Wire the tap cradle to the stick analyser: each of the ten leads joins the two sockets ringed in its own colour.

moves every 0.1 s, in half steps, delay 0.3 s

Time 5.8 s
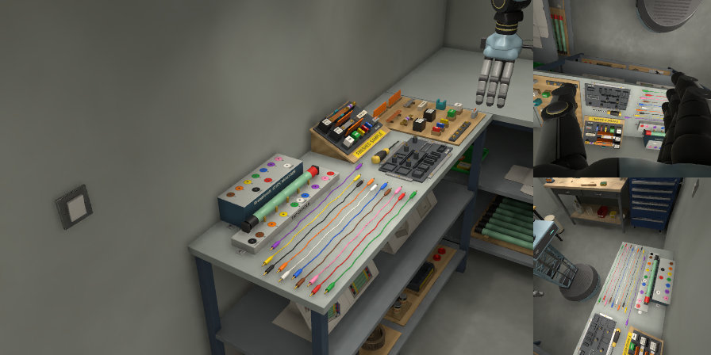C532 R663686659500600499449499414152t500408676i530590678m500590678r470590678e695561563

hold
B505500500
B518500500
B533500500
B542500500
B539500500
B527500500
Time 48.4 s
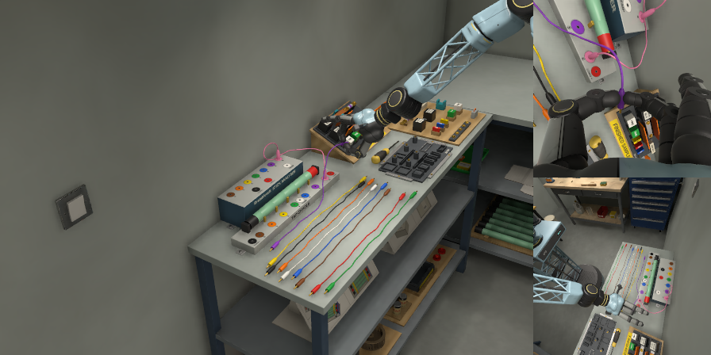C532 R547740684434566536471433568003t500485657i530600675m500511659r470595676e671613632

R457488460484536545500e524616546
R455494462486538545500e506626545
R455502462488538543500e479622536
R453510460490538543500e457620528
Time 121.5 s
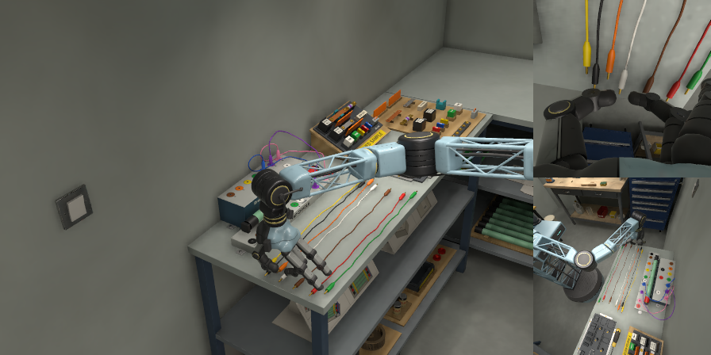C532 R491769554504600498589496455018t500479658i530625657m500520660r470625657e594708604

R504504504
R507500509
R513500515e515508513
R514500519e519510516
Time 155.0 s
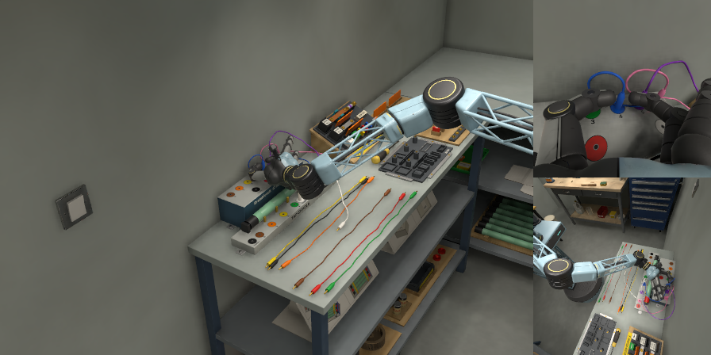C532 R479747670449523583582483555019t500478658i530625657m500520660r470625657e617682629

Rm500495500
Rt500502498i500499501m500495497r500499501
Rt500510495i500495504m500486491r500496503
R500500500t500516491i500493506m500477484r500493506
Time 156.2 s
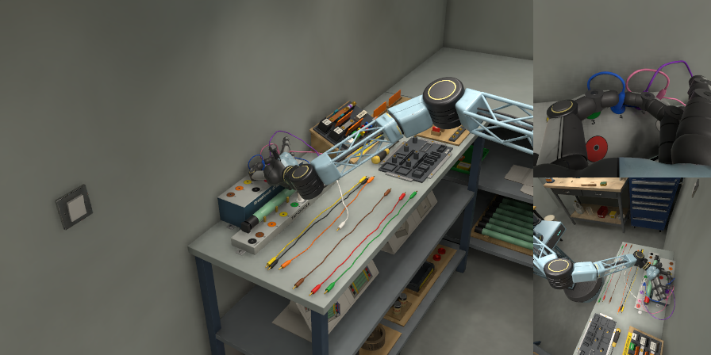C532 R478747670449523583582483555005t500483657i530612667m500512659r470612667e617682629

R500498500
Rt500518489i500495502m500473481
Ri500495502r500497501
hold
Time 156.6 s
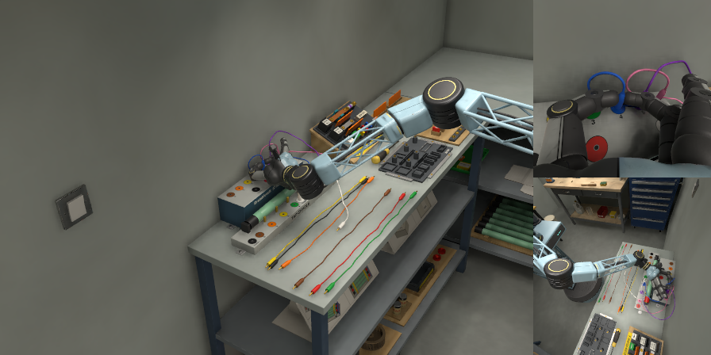C532 R478747670449523583582483555005t500483657i530603673m500512659r470604672e617682629

Ri500496502r500498501
Rr500497501
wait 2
R502498502
hold
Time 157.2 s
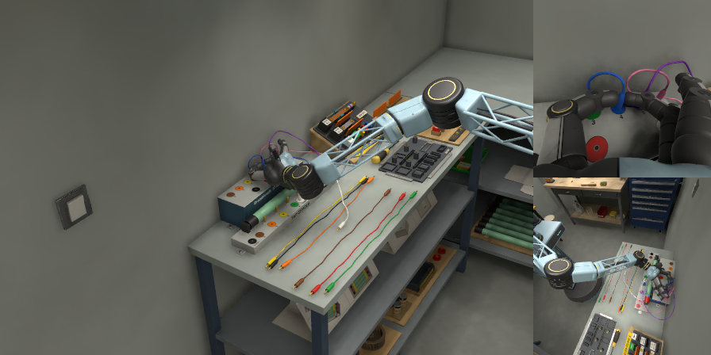C532 R478747670449523583582483555005t500484657i530595676m500512659r470596676e617682629

hold
R502494500
R502490500
hold
hold
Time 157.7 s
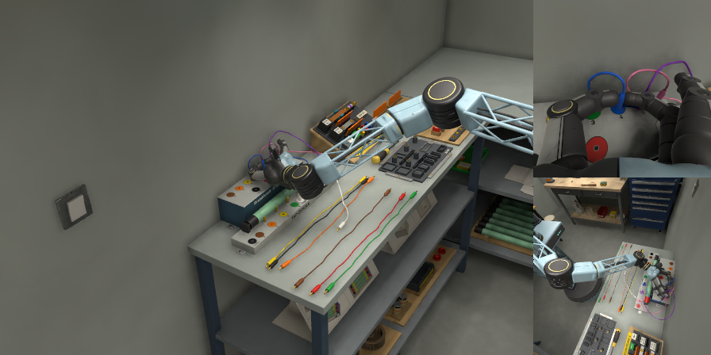C532 R478747670449523583582483555005t500484657i530594677m500512659r470595676e617682629

hold
hold
hold
R502490500
hold
R502488500
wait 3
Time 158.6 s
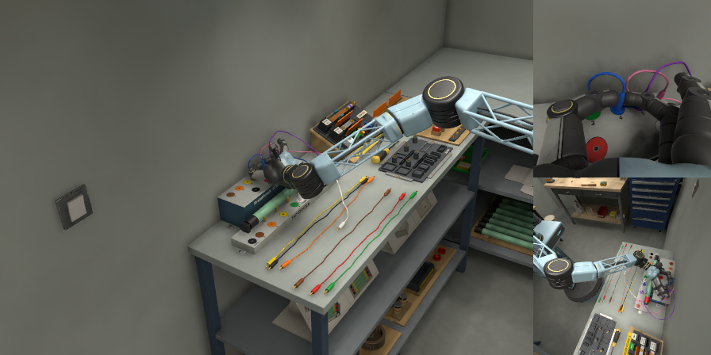C532 R478746670449523583582483555005t500483657i530594677m500512659r470595676e617681629

hold
hold
hold
R502498500
R502496500
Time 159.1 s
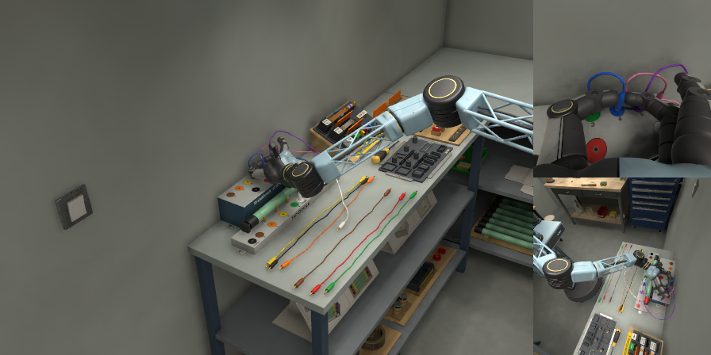C532 R478745670449522583582483554005t500484657i530594677m500512659r470595676e617680629

hold
hold
hold
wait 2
R500500500t500516491i500503498m500476484r500502499
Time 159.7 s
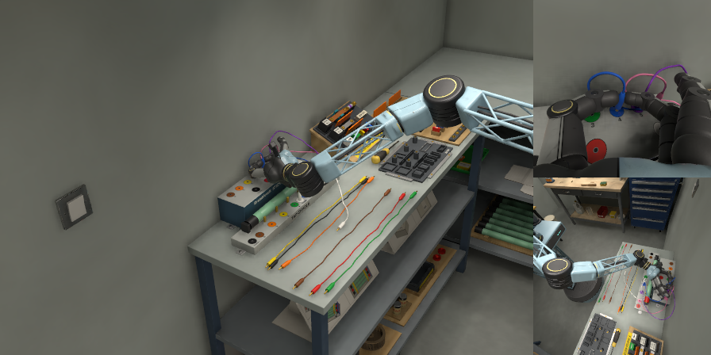C532 R478744670449522583582483554005t500484657i530594677m500512659r470595676e617680630

Rt500508495i500515492m500487492r500514493
Rt500498500i500522487m500502499r500521488
R502500500t500495501i500525484m500508501r500516490
Rt500495501i500517487m500508501r500515489
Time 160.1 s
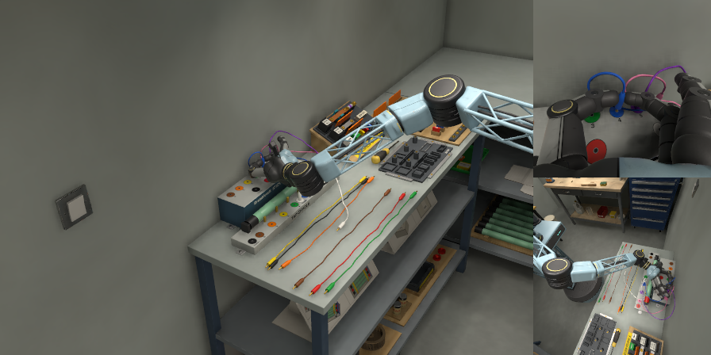C532 R478744670449523583582483554005t500483657i530596676m500512659r470596675e617680630

R500500500502498500500t500495501m500507501r500512491e504506502
R502502496507494507500t500498500m500502500e511518507
R505506494511490515500
R507508493514486519500m500499500
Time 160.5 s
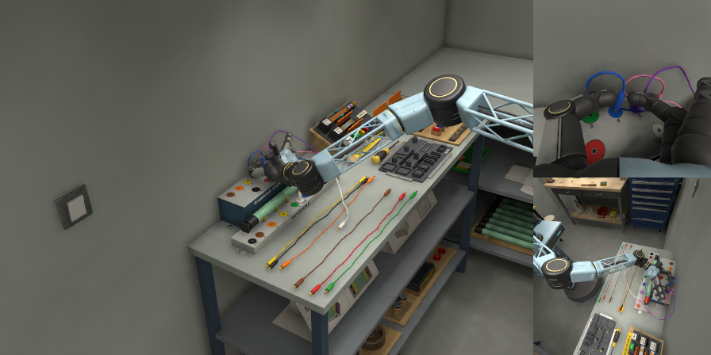C532 R479744671449523583582483554017t500479658i530622659m500519660r470619662e618680630

R505506492514486519500r500502498
R505506494511490511500
hold
hold
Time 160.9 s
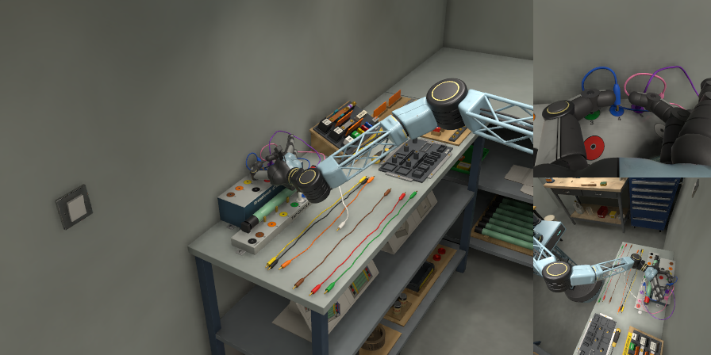C532 R479745670442511581580486559019t500478657i530624657m500520660r470623659e620684631

hold
hold
hold
R502500496t500498500m500502500
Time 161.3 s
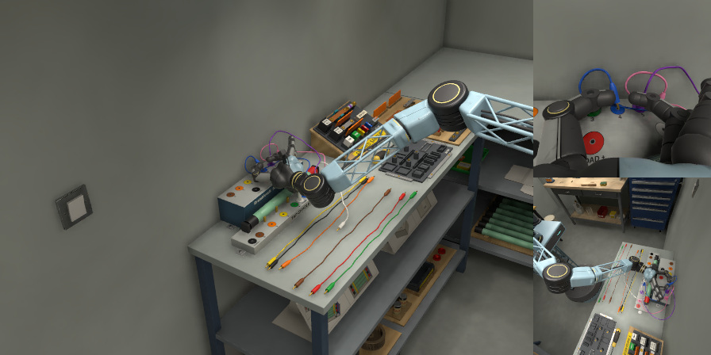C532 R479745669439506579578487561019t500478658i530624657m500520660r470623659e622686632

R505498494498500500500
R501494492493494489500
R497490494488488477500
R492490495485486470500
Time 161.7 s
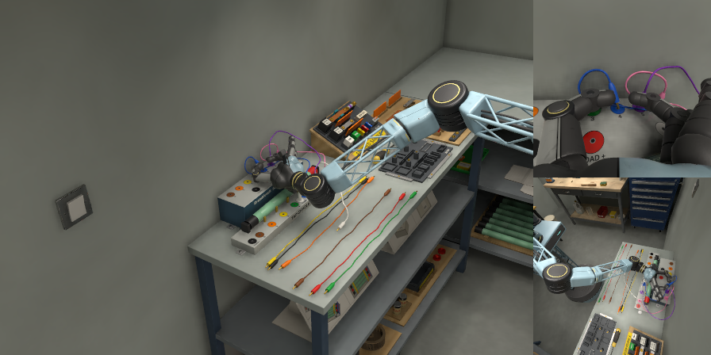C532 R480745669439506579578487561020t500477658i530624657m500521660r470623659e622686632

R490494497483484468500
R486498501483484468500
R489496505485484470500
R489500507488490481500
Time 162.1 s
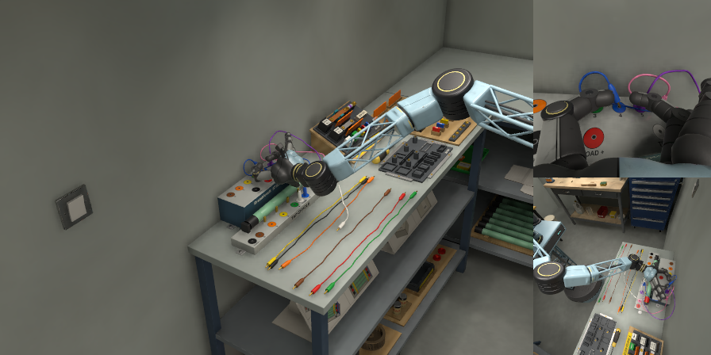C532 R479744667436522573571481568023t500476658i530624657m500522660r470623659e624677634

R491502507
R491504507
R493504507
R495502506
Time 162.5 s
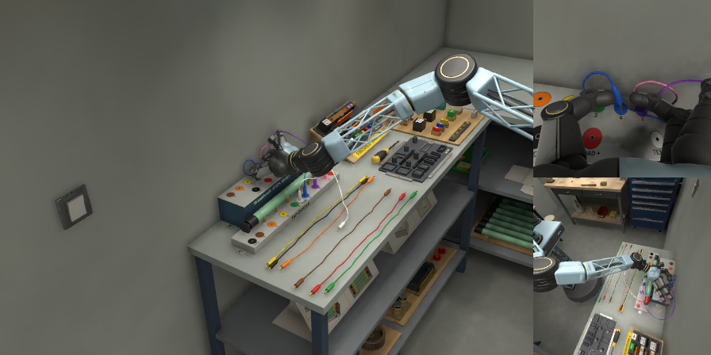C532 R476745668434539565561476576023t500476658i530624657m500522660r470623659e625666634

R496502504
Rm500499500
hold
hold
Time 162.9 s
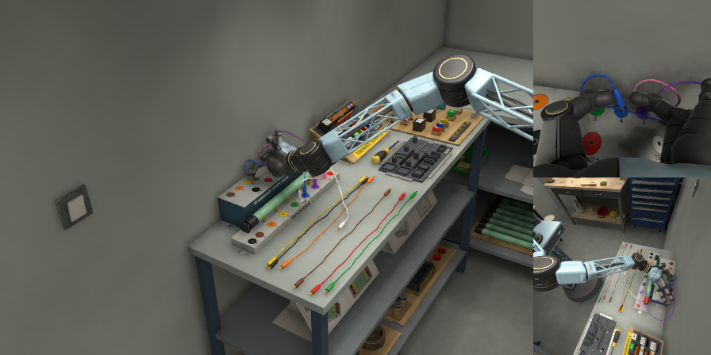C532 R475745669435539565561476576023t500476658i530624657m500522660r470623659e624667633

hold
hold
Rt500503501m500496500r500502498
R498504500t500505500m500495500
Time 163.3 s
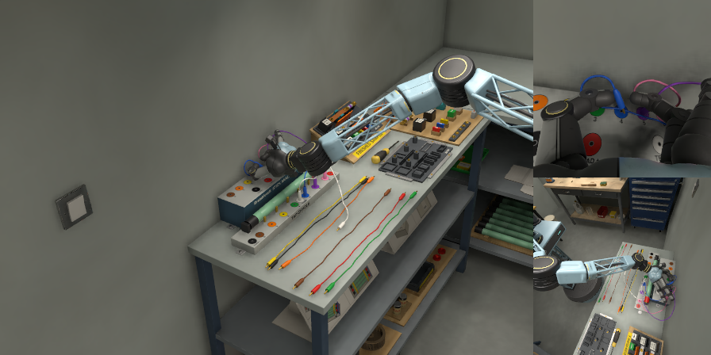C532 R475745669435539565561476576023t500476657i530624657m500522660r470623659e624667633

Rm500495500
Rt500504500m500495500
Rt500503500m500495500
Rt500503500m500495500
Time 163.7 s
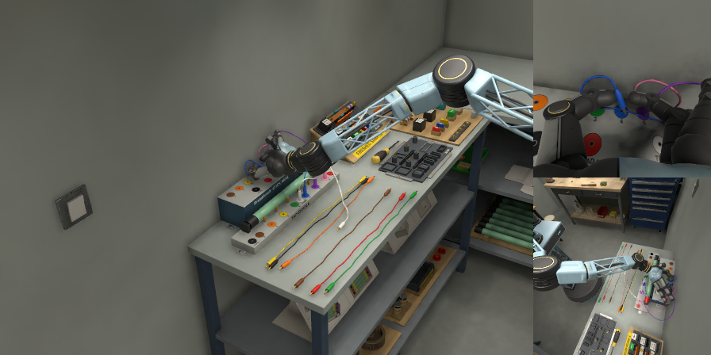C532 R475746669435539565561476576017t500478658i530624657m500519660r470622660e624667633

Rt500504500m500495500
R500498500t500504500m500495500
R500496500t500502498i500500501m500495497
R500494498t500508494i500496504m500484489r500499500
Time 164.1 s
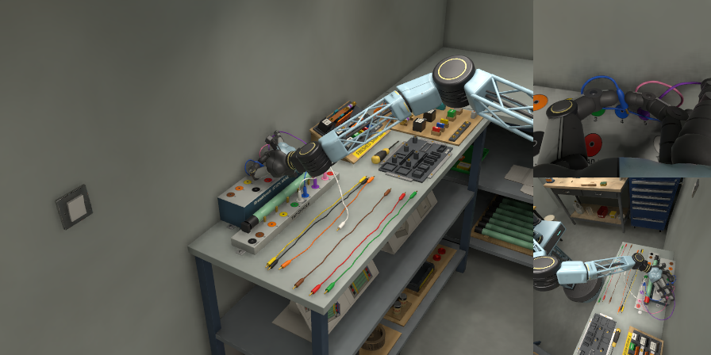C532 R475746669434539565561477576008t500482658i530624657m500513660r470622660e623667633

R502490498500508500500t500514490i500493506m500475482r500496503e490498495
R502484496500518500500t500516489i500493506m500474481r500493505e481500488
R503480492500524500500t500518489i500492506m500473480r500494504
R505478490500524500500i500492506r500497502
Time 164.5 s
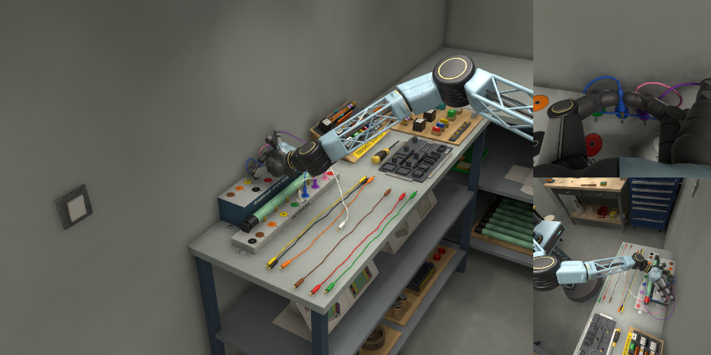C532 R475745669435539565561477576004t500483657i530623659m500511659r470619662e624667633

R505476490500524500500i500492506m500472480r500499500
R505476492500522498500i500492505
R503486494500514498500i500492505
R502494498i500492505r500504497
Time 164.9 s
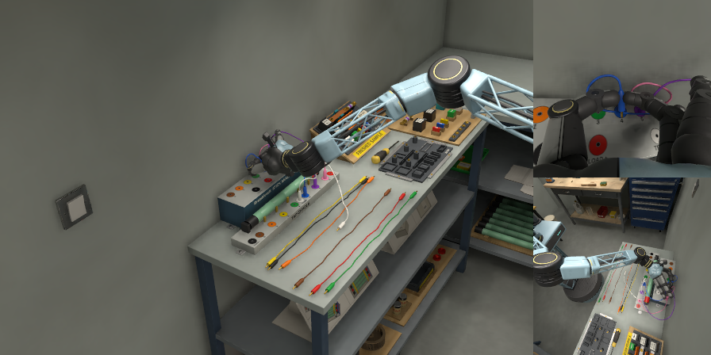C532 R476741668445539574572477565003t500484657i530613666m500511660r470606671e619666630

Ri500492504
hold
R498500498
Ri500495502
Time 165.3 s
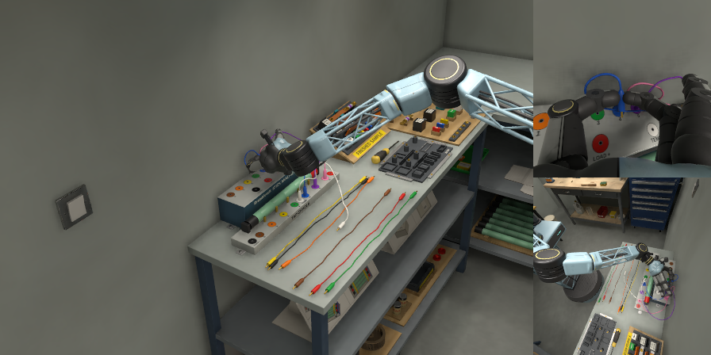C532 R477739667452540578577476559003t500484658i530603673m500511660r470602674e615664627

hold
hold
R498500500
hold
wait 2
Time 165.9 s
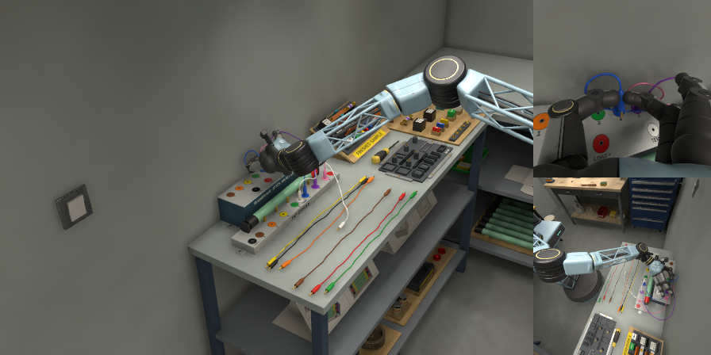C532 R477739667452540578577476559003t500484658i530595676m500511660r470602674e615665627

hold
hold
R500500500
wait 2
R509488495501498494500
R521472490499496486500
R542466480499488472500
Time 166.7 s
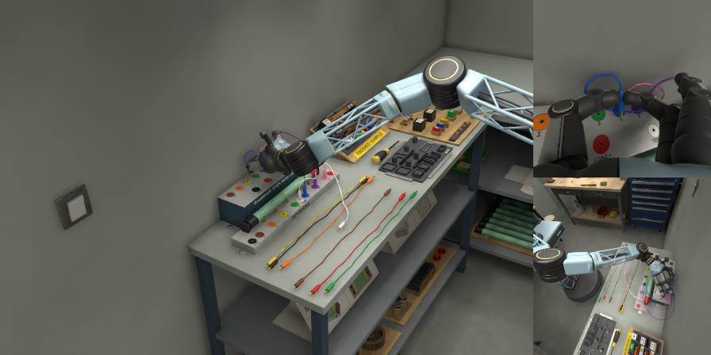C532 R476739667452540578577476559003t500484658i530595676m500511660r470602674e615665627

R563476470496482459500e547422514
R578492463494476451500e553420515
R582502461493474449500e551424511
R580510461493472449500e548426504
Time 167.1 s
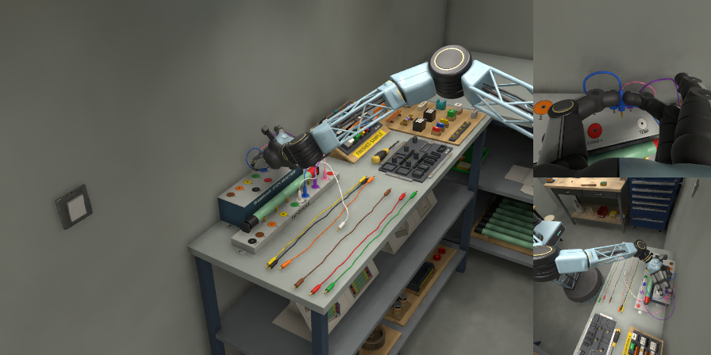C532 R482734664453546575569466564003t500484658i530595676m500511660r470602674e618657628

R580516461492470451500e544436502
R578520461490468453500e544444502
R580522463490466453500e544454504
R578526463488464455500
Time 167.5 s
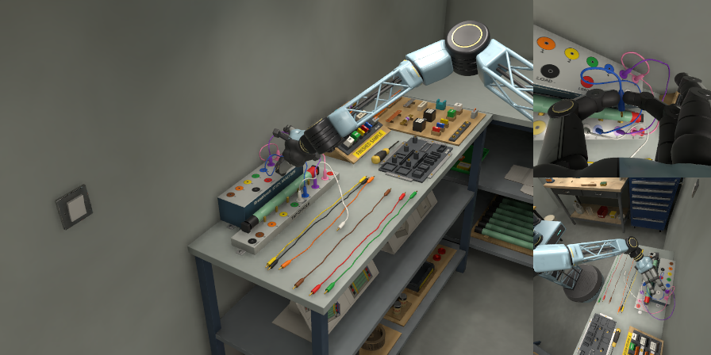C532 R498735656458563565542450576003t500484658i530595676m500511660r470602674e628642630

R576528463488462457500
R576530463488460459500
R576534463486460461500e539484510
R576536465483458462500e543496516
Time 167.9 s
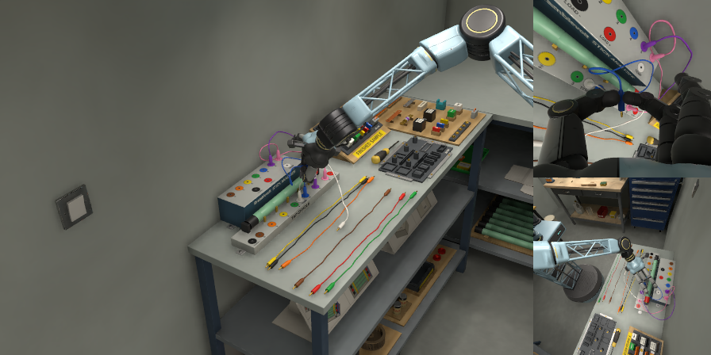C532 R514740647465579551505447585003t500484658i530595676m500511660r470602674e637632631

R574538465483456466500e541506518
R572540464483456468500e540512520
R572542464481456470500e538522522
R569546466481454470500e536532525
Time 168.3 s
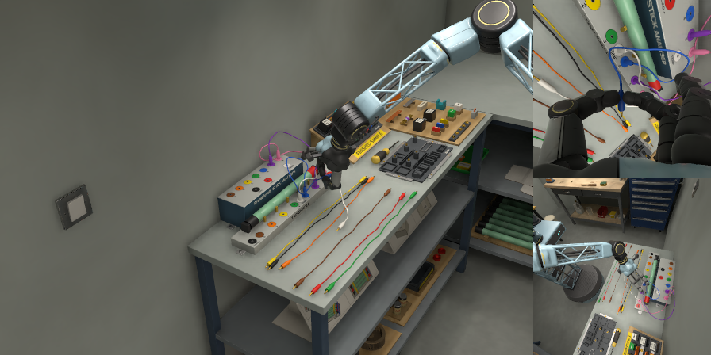C532 R529747640474590535467458585003t500484658i530595676m500511660r470602674e645628633

R567552468478452474500
R553552473480458478500
R540546482483468484500
R525538488491482491500
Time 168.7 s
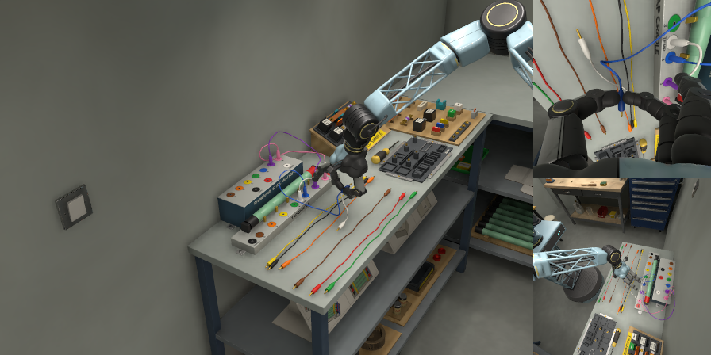C532 R544756632485597518435477572003t500484658i530595676m500511660r470602674e653631637

R515532491
R506520497r500506496
Rt500514492i500498501m500477484r500505497
Rt500510494i500494502m500482488r500503498
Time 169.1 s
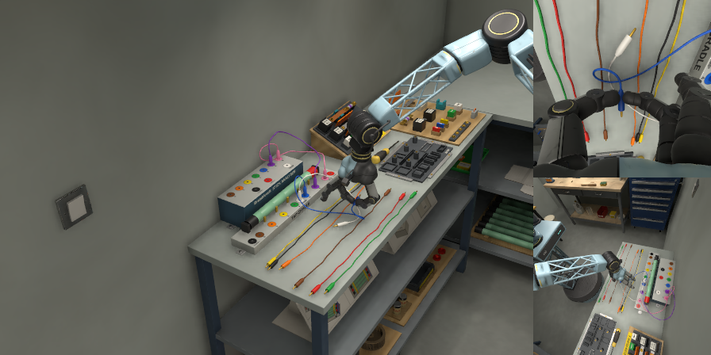C532 R551765628491599506420489559003t500484658i530595676m500511660r470602674e657639641

Rt500508496i500495502m500486492
Ri500499500r500503498
Ri500503499m500486491r500505497
hold
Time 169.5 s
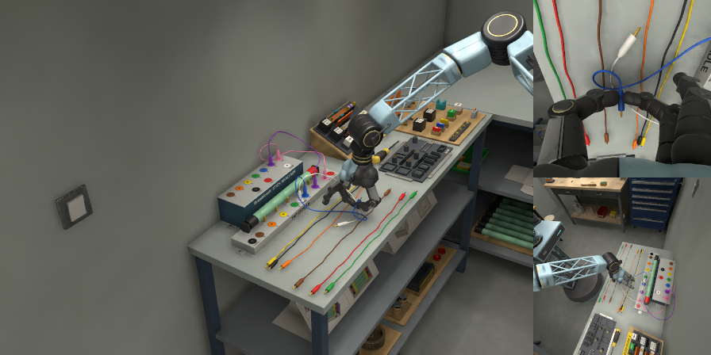C532 R552767628491599506420489560003t500484658i530591677m500511660r470602674e657640641

hold
R502514500t500508495i500502499r500503498
R502526500
R500532500
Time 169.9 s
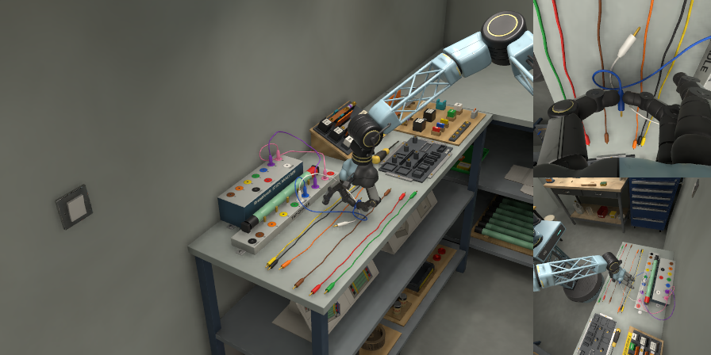C532 R552766628491599506421489560003t500484658i530593677m500511661r470605672e657640641

R500526500
R500516500
R500508500
Rt500510494m500484490
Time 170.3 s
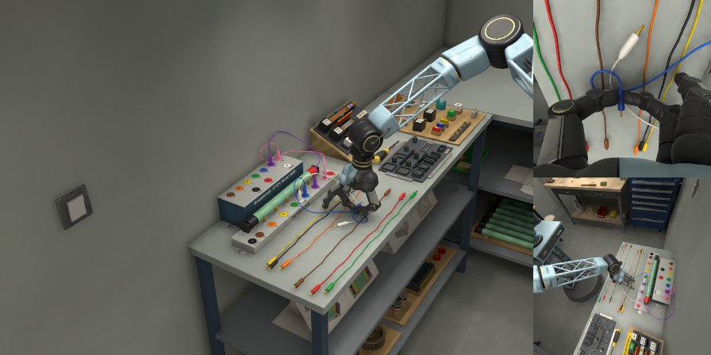C532 R552771628491599506421489560003t500484658i530594676m500511660r470605672e656643642

hold
Rt500512493m500481488
Rt500514492m500478486
Rt500515491m500476484r500503498
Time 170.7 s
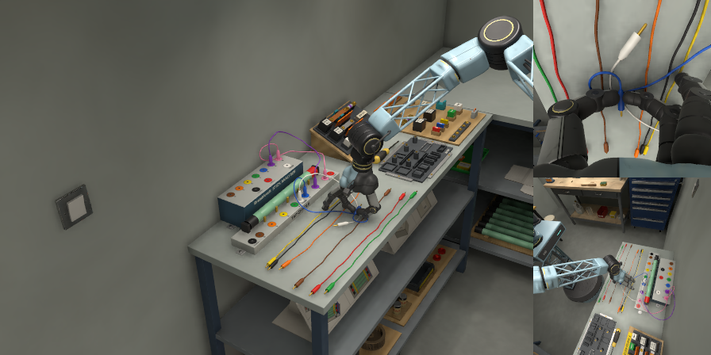C532 R552773628491599506421489560003t500484658i530595676m500511660r470605672e655644642

Rt500512492i500505498m500480486r500505496
Rt500504496i500515492m500493493
Rt500496500i500524485m500505499r500513490
Rt500494501m500509500
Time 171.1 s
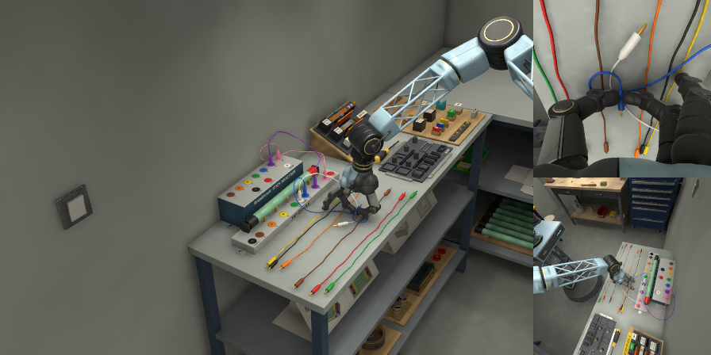C532 R552773628491599506421489560003t500484658i530595676m500511661r470605672e656644642

Rt500493501i500513491m500509501
Ri500508494
Rt500495500i500506496m500502500r500507495
Rr500507495
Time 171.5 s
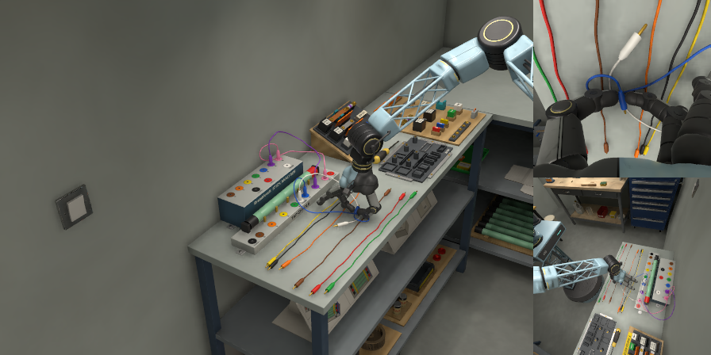C532 R552773628491599506421489560012t500481658i530617662m500517660r470611668e655644642

Rt500497501m500499500
Rr500505496
Rt500499501i500501499r500507494
Rt500500501
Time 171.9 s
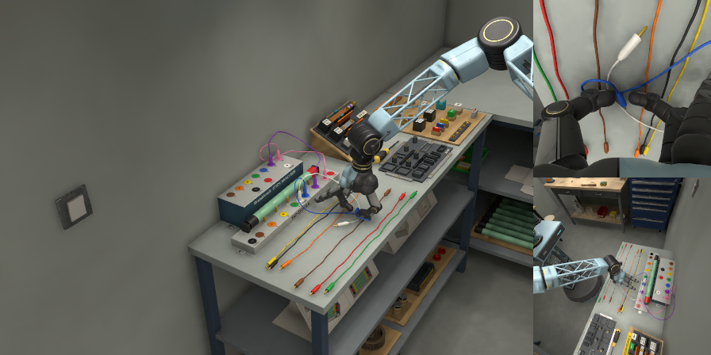C532 R552773628491599506421489560020t500477657i530624657m500520660r470617664e655644642

R500494500
R500486498t500501501
R500472500
R500460500t500502500
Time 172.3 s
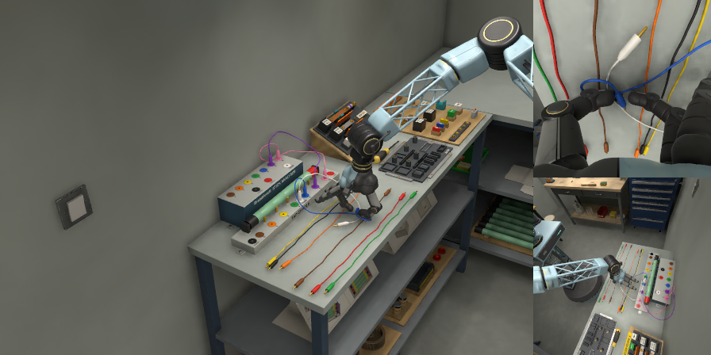C532 R552773628491599506421489560019t500477658i530623658m500519660r470624658e655644642

R500458500
R502468500
R500480502
hold
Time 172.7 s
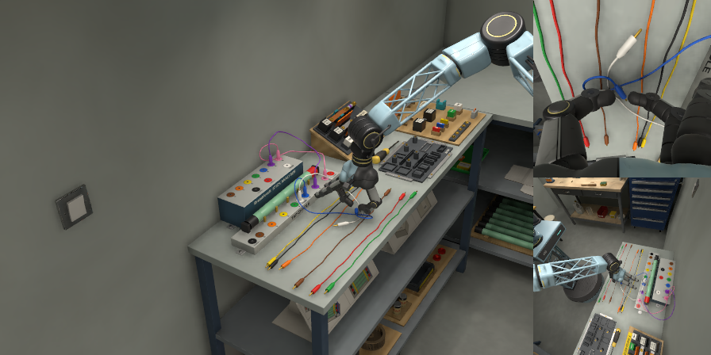C532 R552767628491599506421489560018t500478658i530623658m500519660r470624657e656641641

hold
hold
hold
R500496498498514500500t500499500m500501500
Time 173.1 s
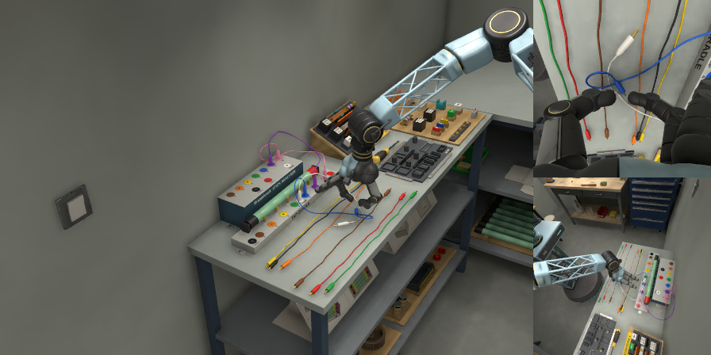C532 R552763628491599506420489560018t500478658i530623658m500519660r470624657e658638640

R500494500496532502500
R500492500492554503500e504494498
R502494500490568503500e504496498
R500494500490576503500
R500492500490576503500
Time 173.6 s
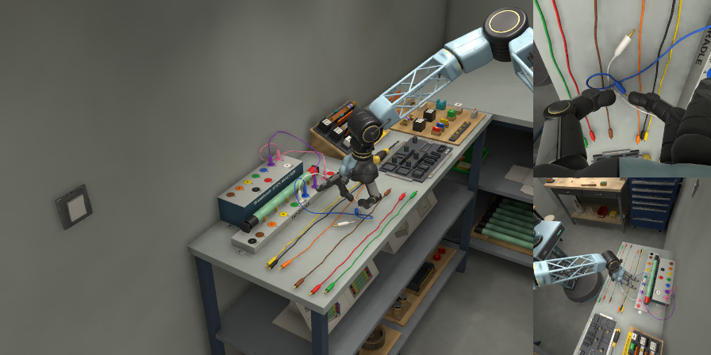C532 R552763628492599506427490568019t500478658i530623658m500520660r470624657e657637640

R500492500490576503500
R502494502490576501500
R500494502490576501500
R500494500490576501500
